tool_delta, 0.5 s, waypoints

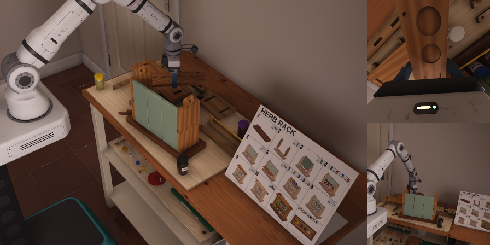R -41 1170 1672, 0 100 1, 8 1 -100, 86. Base. Camera 1310, 0 65 76, 100 0 0

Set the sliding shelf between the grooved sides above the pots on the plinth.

R544598495500500587490 B500500500
